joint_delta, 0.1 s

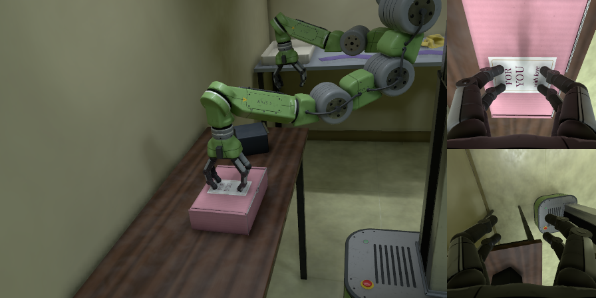R joints 17 -15 91 32 114 154 -76, 464 -320 132, -12 1 -99, -99 11 12, 79, tips 19 -48 147, 18 47 147, -18 47 147, -18 -47 146. L joints 25 16 44 49 52 -138 25, 545 414 80, 1 0 -100, -100 3 -1, 59, tips 18 38 147, 18 -37 146, -18 -37 146, -18 38 146. Torso joints 681. Base. Camera 214 1354 673, 30 -85 -44, -95 -28 -12

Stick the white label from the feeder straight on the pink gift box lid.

R499502499499499500500500t500500500i500500500m500500500r500500500 L500502497496500500500501t500500500i500500501m500498501r500500500 B500500500
